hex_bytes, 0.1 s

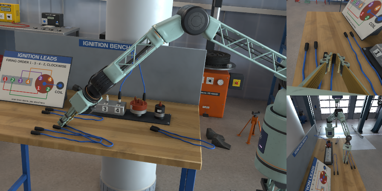R -349 662 1382, -60 74 31, 46 0 89, 17. Base. Camera 692, 2 34 94, 100 -7 0

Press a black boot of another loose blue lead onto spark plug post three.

8358087C0800800800FFF800800800
